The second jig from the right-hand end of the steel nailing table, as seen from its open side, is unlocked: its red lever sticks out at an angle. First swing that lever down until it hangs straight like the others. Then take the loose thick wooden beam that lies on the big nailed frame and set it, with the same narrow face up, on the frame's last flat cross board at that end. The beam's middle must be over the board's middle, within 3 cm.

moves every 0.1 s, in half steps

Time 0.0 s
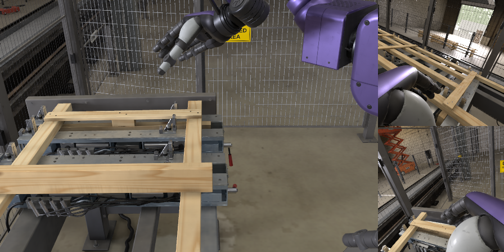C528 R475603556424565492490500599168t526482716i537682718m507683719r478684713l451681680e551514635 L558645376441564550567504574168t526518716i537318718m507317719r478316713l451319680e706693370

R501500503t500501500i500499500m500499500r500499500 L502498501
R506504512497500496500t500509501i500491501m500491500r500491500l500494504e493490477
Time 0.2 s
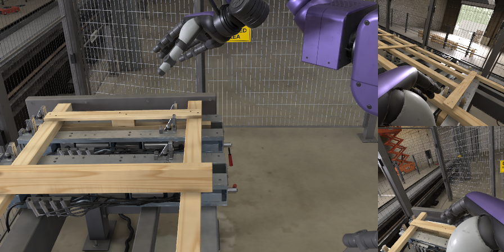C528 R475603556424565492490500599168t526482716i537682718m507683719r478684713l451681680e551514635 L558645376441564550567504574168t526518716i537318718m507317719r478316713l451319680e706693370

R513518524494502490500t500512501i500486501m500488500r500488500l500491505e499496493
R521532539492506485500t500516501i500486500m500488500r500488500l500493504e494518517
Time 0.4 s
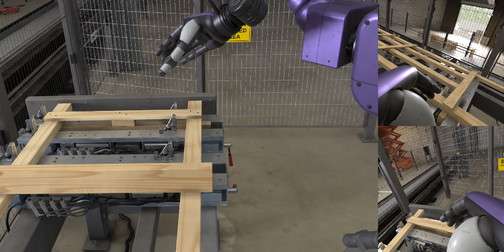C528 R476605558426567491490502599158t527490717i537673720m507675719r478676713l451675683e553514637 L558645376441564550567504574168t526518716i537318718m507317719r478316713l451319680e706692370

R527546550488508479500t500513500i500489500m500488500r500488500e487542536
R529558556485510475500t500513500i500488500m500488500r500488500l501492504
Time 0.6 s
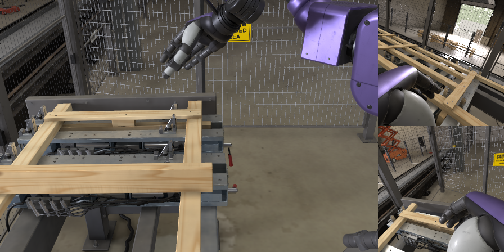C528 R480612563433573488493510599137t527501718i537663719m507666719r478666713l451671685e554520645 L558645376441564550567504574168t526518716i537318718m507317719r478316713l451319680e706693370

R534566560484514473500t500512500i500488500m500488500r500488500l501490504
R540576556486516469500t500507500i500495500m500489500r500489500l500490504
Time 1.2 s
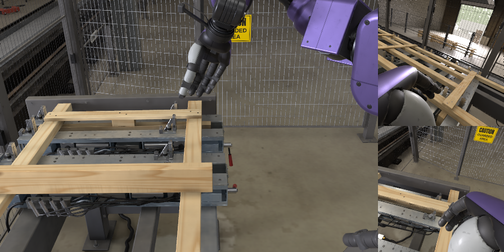C528 R494641575457588479513529595116t526512718i537652719m507656719r478654713l452657691e559542666 L558645376441564550567504574168t526518716i537318718m507317719r478316713l451319680e706692370

R546588511493516472500t500504500i500498500m500497500
R547586498493512472500t500499500i500501500m500497500
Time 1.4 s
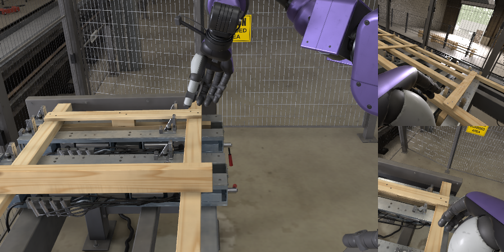C528 R498649575462590478520531593115t526512718i537652719m507655719r478654713l452656691e557544666 L558645376441564550567504574168t526518716i537318718m507317719r478316713l451319680e706692370

R550584488494510475500m500497500
R551582477496510476500i500501500
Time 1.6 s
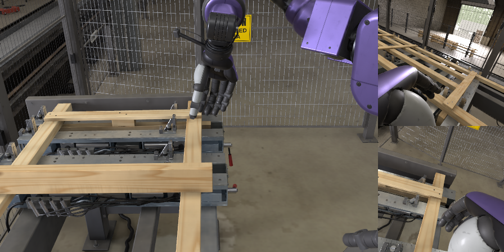C528 R505661573471593477528531591114t526512718i537653719m507653719r478654713l452656691e553547665 L558645376441564550567504574168t526518716i537318718m507317719r478316713l451319680e706692370

R554580470497510479500
R551568467496506480500
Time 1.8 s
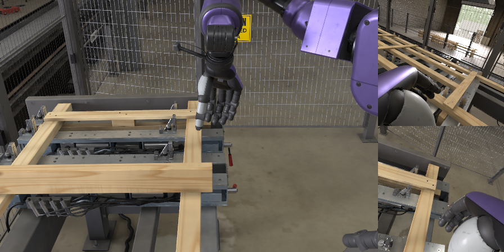C528 R511669569477595478534529589115t526512718i537653719m507653719r478654713l452656691e546554662 L558645376441564550567504574168t526518716i537318718m507317719r478316713l451319680e706692370

R547556467496504485500
R541546469497502488500
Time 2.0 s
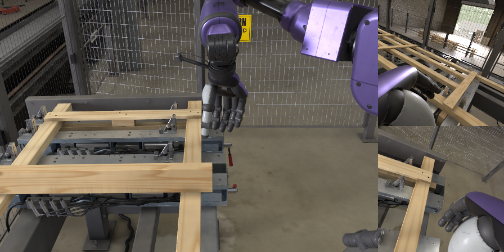C528 R515674566481596478537528589115t526512718i537653719m507653719r478654713l452656691e539563660 L558645376441564550567504574168t526518716i537318718m507317719r478316713l451319680e706692370

R533538476498502490500
R522526486497500492500
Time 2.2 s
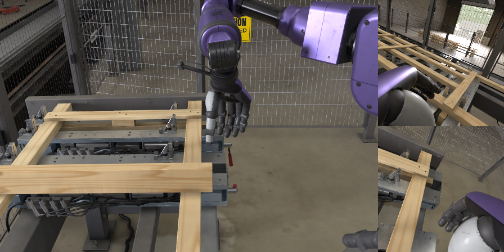C528 R519679562485597479539525588115t526512718i537653719m507653719r478654713l452656691e533574659 L558645376441564550567504574168t526518716i537318718m507317719r478316713l451319680e706692370

R517516492495500496500e474626494
R516510494497500496500
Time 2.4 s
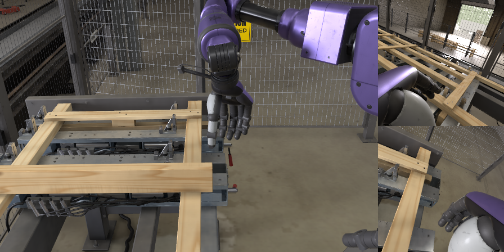C528 R521681561486597478540526588115t526512718i537653719m507653719r478654713l452656691e532581658 L558645376441564550567504574168t526518716i537318718m507317719r478316713l451319680e706692370

R516512494499502497500
R513518495499502497500e479656479
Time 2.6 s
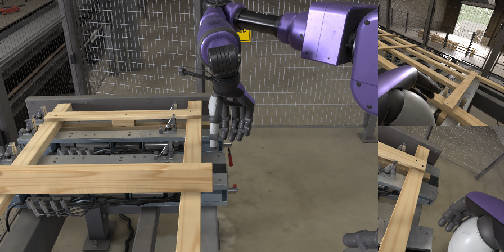C528 R522681559487597479541525588115t526512718i537653719m507653719r478654713l452656691e530591658 L558645376441564550567504574168t526518716i537318718m507317719r478316713l451319680e706692370

R515518492e482640476
R517514488498500499500e481626471
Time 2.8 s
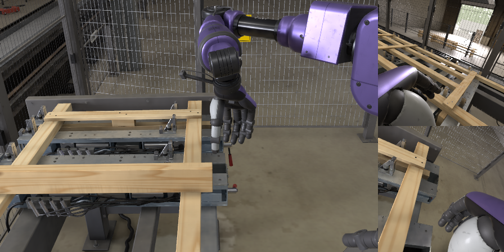C528 R524684558488597478541525588115t526512718i537653719m507653719r478654713l452656691e529599657 L558645376441564550567504574168t526518716i537318718m507317719r478316713l451319680e706692370

R518514486499502497500e480616464
R521518483e478602458
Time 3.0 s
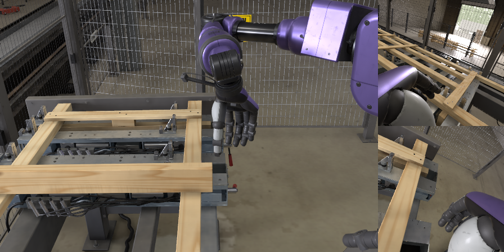C528 R526686556489597478542524587115t526511718i537653719m507653719r478654713l452656691e528606655 L558645376441564550567504574168t526518716i537318718m507317719r478316713l451319680e706693370

R525520481499500497500e476586453
R525520479500500496500e474572452
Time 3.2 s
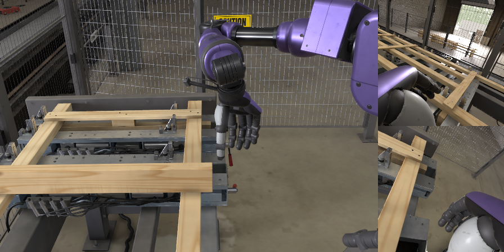C528 R529688553491597479542523588115t526512718i537653719m507653719r478654713l452656691e526611652 L558645376441564550567504574168t526518716i537318718m507317719r478316713l451319680e705693370

R523518480e476560453
R525518481502500496500e474554452
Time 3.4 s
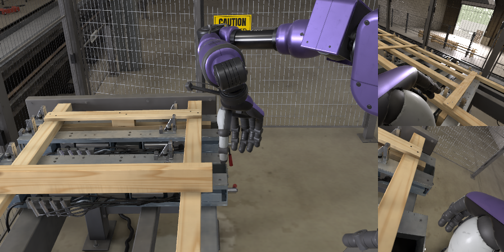C528 R532690551492598480543522588115t526511718i537653719m507653719r478654713l452656691e524615649 L558645376441564550567504574168t526518716i537318718m507317719r478316713l451319680e706692370

R533524476502500496500e471554444 L503498504
R540528468502500496500e468554436
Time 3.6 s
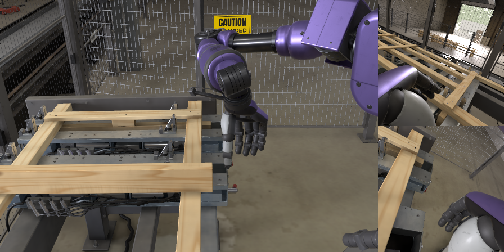C528 R535693548493598481543520588115t526512718i537653719m507653719r478654713l452656691e521619644 L558645376441564550567504574168t526518716i537318718m507317719r478316713l451319680e706693370

R541532464504500497500e465554428
R544538463504498500500e465554419
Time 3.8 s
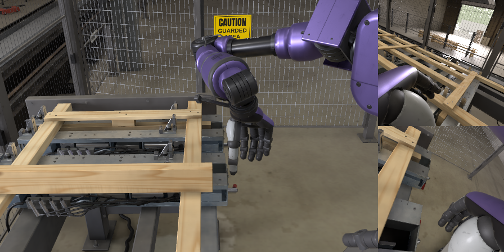C528 R540697544493598484543518588115t526511718i537653719m507653719r478654713l452656691e518624638 L558645376441564550567504574168t526518716i537318718m507317719r478316713l451319680e706693370

R549552461508496502500e461552404
R548564463511494505500e462550393
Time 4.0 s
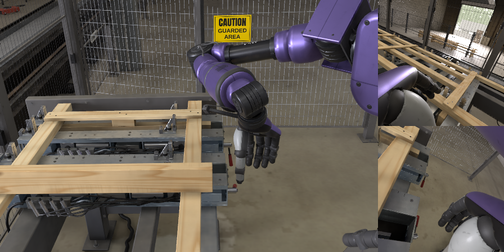C528 R545704540491599488541515590115t526511718i537653719m507653719r478654713l452656691e514629628 L558645376441564550567504574168t526518716i537318718m507317719r478316713l451319680e706692370

R539574474512490512500e466540395
R528578491512488517500e472528405
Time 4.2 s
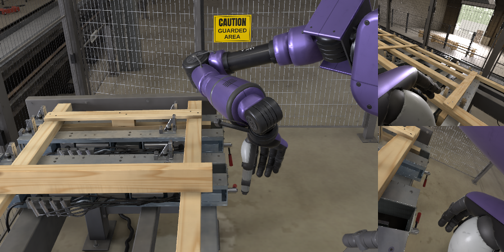C528 R548713537484598493536513593115t526511718i537653719m507652719r478654713l452656691e510634617 L558645376441564550567504574168t526518716i537318718m507317719r478316713l451319680e706692370

R516578514513486519500e478516425
R503576535512484521500e484504444
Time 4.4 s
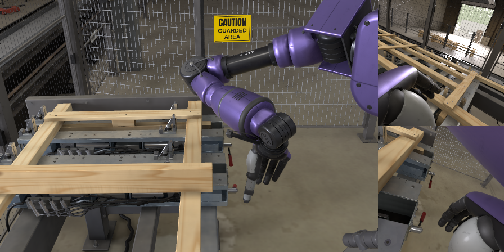C528 R548722539475597497529511595115t526511718i537653719m507652719r478654713l452656691e508637608 L558645376441564550567504574168t526518716i537318718m507317719r478316713l451319680e705693370

R487568556512482521500e490490471
R473556571513480519500e493482492
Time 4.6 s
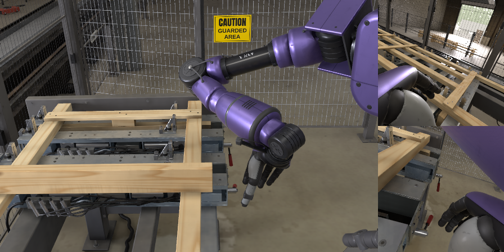C528 R545729546465594498519509598115t526511718i537653719m507652719r478654713l452656691e507637604 L558645376441564550567504574168t526518716i537318718m507317719r478316713l451319680e705693370

R465540574514484513500e495476511
R465528570514488509500e498476519
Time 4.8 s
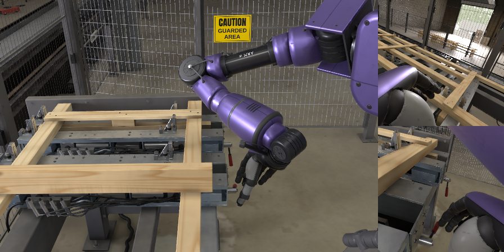C528 R540734553459591498511507599115t526511718i537653719m507652719r478654713l452656691e507635606 L558645376441564550567504574168t526518716i537318718m507317719r478316713l451319680e705693370

R470518554510494507500e499480517
R476510542509496504500e498484510
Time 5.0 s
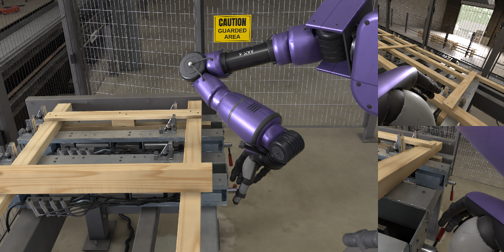C528 R537735558457590499508505600115t526511718i537653719m507652719r478654713l452656691e507633609 L558645376441564550567504574168t526518716i537318718m507317719r478316713l451319680e706692370

R488504525
R497500512504502500500
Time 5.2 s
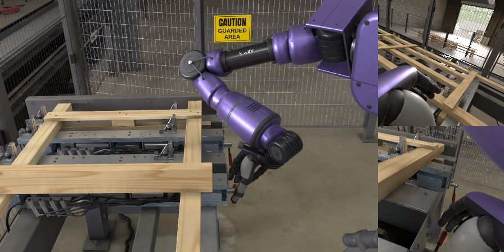C528 R536736560456590500507504600115t526511718i537653719m507652719r478654713l452656691e507631611 L558645376441564550567504574168t526518716i537318718m507317719r478316713l451319680e706693370

hold
hold
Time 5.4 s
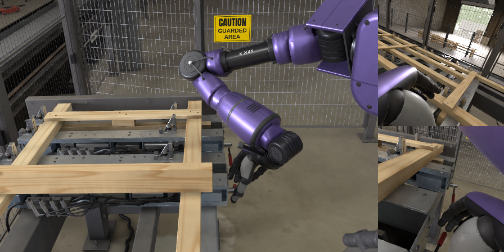C528 R536736561456590500507503600115t526511718i537653719m507652719r478654713l452656691e507632611 L558645376441564550567504574168t526518716i537318718m507317719r478316713l451319680e706693370

hold
hold
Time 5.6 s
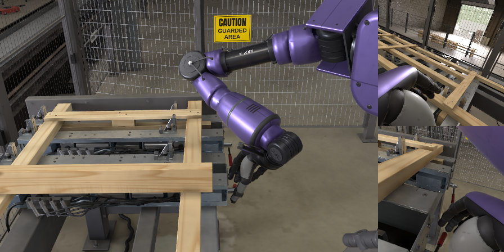C528 R536736561456590501508503600115t526511718i537653719m507652719r478654713l452656691e507632611 L558645376441564550567504574168t526518716i537318718m507317719r478316713l451319680e706693370

hold
R503498504
hold
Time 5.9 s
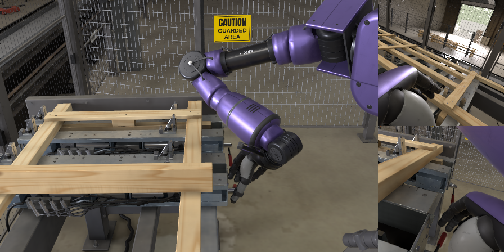C528 R536736561456590501508503600115t526511718i537653719m507652719r478654713l452656691e507632611 L558645376441564550567504574168t526518716i537318718m507317719r478316713l451319680e706693370

hold
R504500502
hold
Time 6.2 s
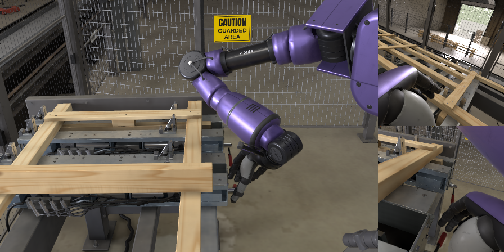C528 R536736561456590501508503600115t526511718i537653719m507652719r478654713l452656691e507632611 L558645376441564550567504574168t526518716i537318718m507317719r478316713l451319680e706693370

R501506498e493498481
R501518489497500501500e489496468
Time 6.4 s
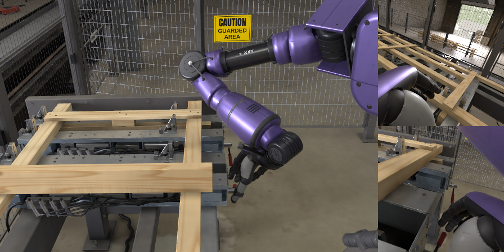C528 R536736561456590501508503600115t526511718i537653719m507652719r478654713l452656691e507632610 L558645376441564550567504574168t526518716i537318718m507317719r478316713l451319680e706692370

R502530481494498504500e488502461
R502538477492498503500e492510461
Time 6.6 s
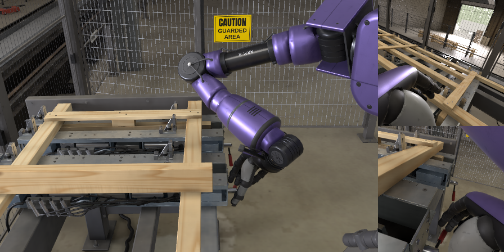C528 R536738559456590500507504600115t526511718i537653719m507653719r478654713l452656691e506632607 L558645376441564550567504574168t526518716i537318718m507317719r478316713l451319680e706692370

R500542471490500502500
R499540464490500502500
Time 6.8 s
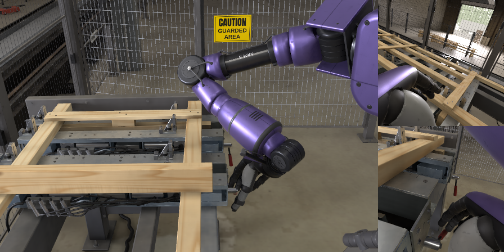C528 R536743556454589497507507600115t526511718i537653719m507654719r478654713l452656691e506634603 L558645376441564550567504574168t526518716i537318718m507317719r478316713l451319680e706693370

R499534460491500500500
R500526453489500499500
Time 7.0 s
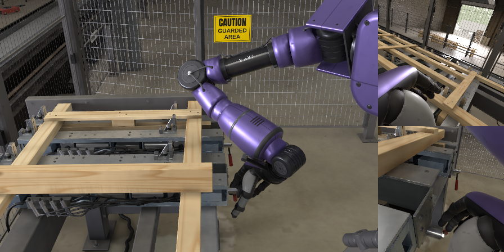C528 R536748551453588494507510599115t526511718i537653719m507654719r478654713l452656691e506637600 L558645376441564550567504574168t526518716i537318718m507317719r478316713l451319680e705693370

R500520453487500498500m500498500
R499512460488500501500
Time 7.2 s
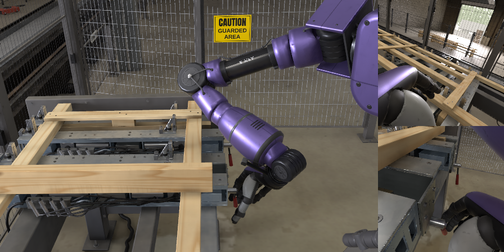C528 R536750546453588492508514599116t526511718i537653719m507655719r478654713l452656691e505639597 L558645376441564550567504574168t526518716i537318718m507317719r478316713l451319680e705693370

R500506467490500502500m500496500
R499502473491500500500
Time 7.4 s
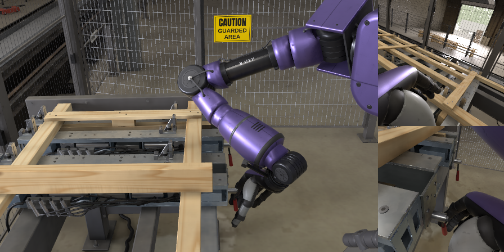C528 R535751542452587490509516598116t526511718i537653719m507655719r478654713l452656691e505640594 L558645376441564550567504574168t526518716i537318718m507317719r478316713l451319680e705693370

R500500482
Rm500495500
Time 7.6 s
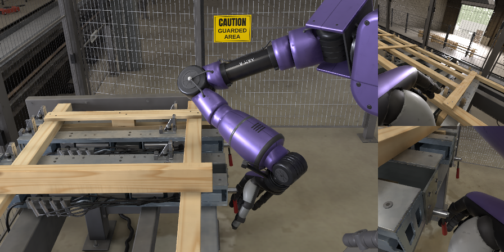C528 R535751540452587489509518598116t526511718i537653719m507655719r478654713l452656691e505640594 L558645376441564550567504574168t526518716i537318718m507317719r478316713l451319680e705693370

hold
hold
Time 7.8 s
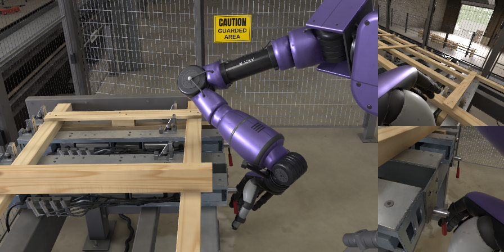C528 R535751539452587488509518598116t526511718i537653719m507654719r478654713l452656691e505640594 L558645376441564550567504574168t526518716i537318718m507317719r478316713l451319680e706693370

R509484504495506497500t500505500i500492500m500499500r500492500l500494500
R517466501491512496500i500490500m501500500r500490500l500491500
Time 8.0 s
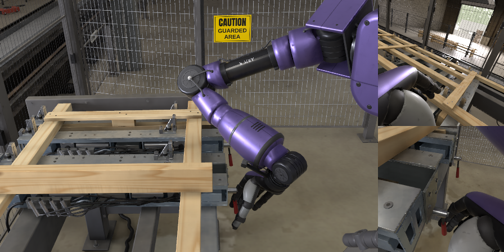C528 R536750539452587488511519598114t526512718i537651719m507653719r478652713l452655691e505639595 L558645376441564550567504574168t526518716i537318718m507317719r478316713l451319680e706693370

R527446475488518492500t500505500i500499500m500502500r500495500l500497500e491476496
R532436447487522490500t500504500i499500500r500496500l499497499e487476472
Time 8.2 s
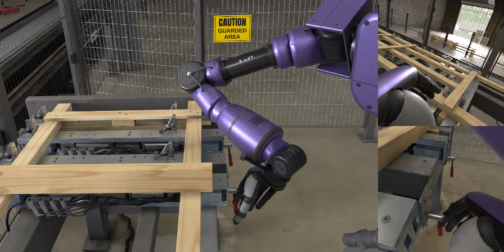C528 R538747539453588488515522596110t526516718i537651719m507653719r478646713l452648691e505637597 L558645376441564550567504574168t526518716i537318718m507317719r478316713l451319680e705693370

R532424438488526488500t500504500i499499500r500498500
R529420452486530487500t500504500l500497500
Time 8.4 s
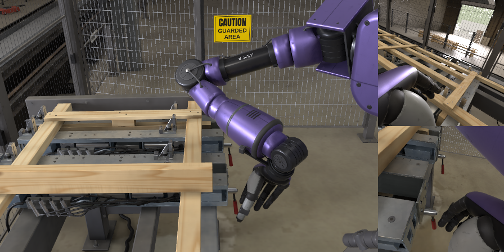C528 R542737531457589488529526592108t526518718i536651719m507654719r478644713l452647691e503634594 L558645375441564550567504574168t526518716i537318718m507317719r478316713l451319680e705693370

R528418465484530488500t500505500i500496500m500497500r500503500l500504500
R523418469482530487500t500502500i500496500r500499500l500500501
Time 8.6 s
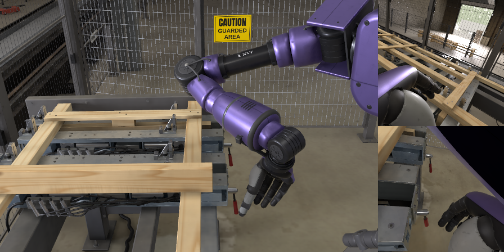C528 R546728527460591489542529586106t527521718i536651719m507654719r478644713l452648691e502630595 L558645376441564550567504574168t526518716i537318718m507317719r478316713l451319680e706693370

R517418468483528490500i500495500m500489500r500499500l500499500e492456523
R512418470483528490500i500495500m500495500r500498500e494454522
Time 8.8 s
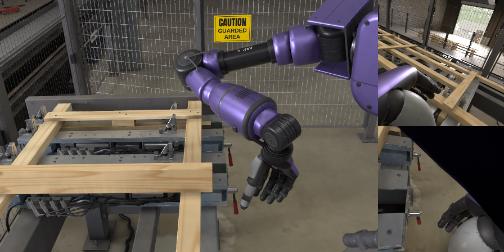C528 R547721524462592488550531581102t527522718i536648719m507652719r478645713l452649691e502626598 L558645376441564550567504574168t526518716i537318718m507317719r478316713l451319680e706693370

R508418473483530490500i500495500m500495500e497456530
R508418475483532490500t500504500i500498500e502462529
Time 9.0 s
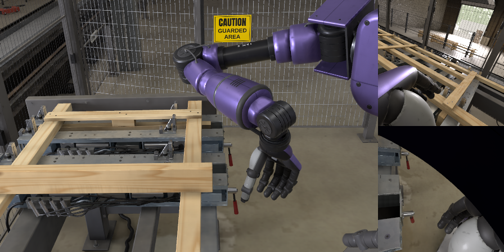C528 R549710520465593487563533570097t527522718i536644719m507646719r478644713l452647691e501620601 L558645376441564550567504574168t526518716i537318718m507317719r478316713l451319680e706693370

R505418476485530490500t500513499i500495500m500497500e501462527
R501420479484530492500t500501500i500498500m500499500
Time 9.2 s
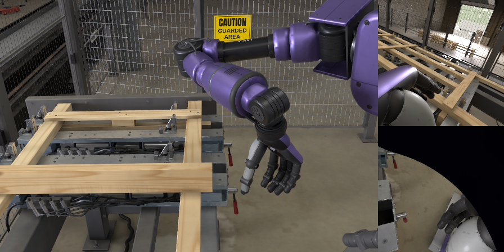C528 R549701517467594486573534560092t527526717i536643719m507645719r478643713l452647691e502616605 L558645376441564550567504574168t526518716i537318718m507317719r478316713l451319680e706693370

R500420480484532492500t500495500i500499500m500498500
R497422483486532493500
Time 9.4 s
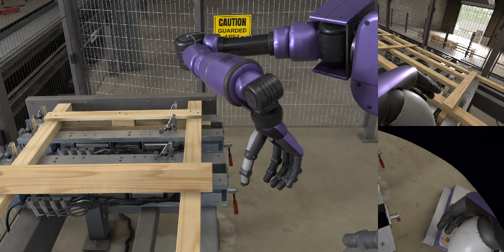C528 R550692514469594485581535548091t526525717i536641719m507644719r478644713l452647691e502612610 L558645376441564550567504574168t526518716i537318718m507317719r478316713l451319680e706693370

R492424483485532495500t500496500
R485426484485534495500m500499500
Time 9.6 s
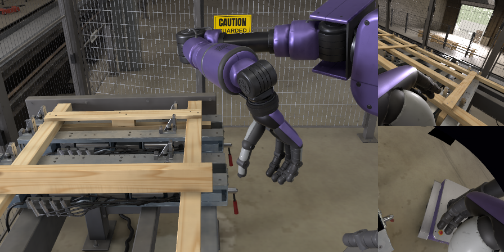C528 R549684512469594484587535536095t526522717i536642719m507643719r478644713l452647691e504608615 L558645376441564550567504574168t526518716i537318718m507317719r478316713l451319680e706693370

R478430485486534493500
R470434488487534494500
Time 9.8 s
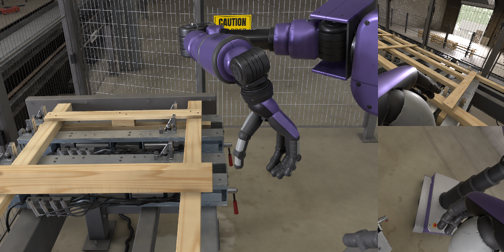C528 R547676510469594483592534522094t526522717i536642719m507643719r478644713l452647691e506605620 L558645376441563550567504574168t526518716i537318718m507317719r478316713l451319680e706693370

R461442488488534497500
R452448489488534497500
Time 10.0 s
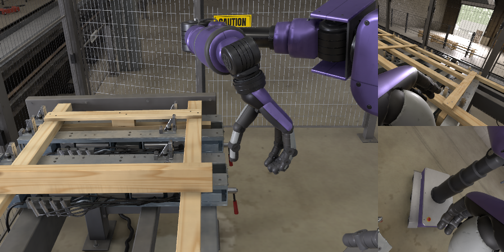C528 R544671509469594484594533512094t526522717i536642719m507643719r478644713l452647691e508602626 L558645376441564550567504574168t526518716i537318718m507317719r478316713l451319680e706693370

R443454491488534497500
R434460491486534496500
